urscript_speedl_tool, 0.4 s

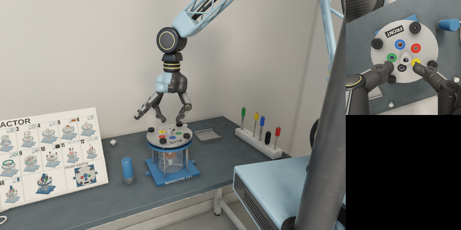R -18 302 742, -5 100 1, -100 -5 7, 36, tips 0 -31 176, 30 123 159, 0 29 178, -30 124 158. Base. Camera 535, -1 37 93, 100 4 0

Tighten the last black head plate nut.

speedl(in_tool([-0.154, -0.056, 0.086, -0.01, 0.00, 0.26]), a=5)
rq_move(195)
set_thumb([0.000, 0.000, 0.000])
set_index([0.000, 0.000, 0.000])
set_middle([0.000, 0.000, 0.000])
set_ring([0.000, 0.000, 0.000])
set_base([0.000, 0.000, 0.000])
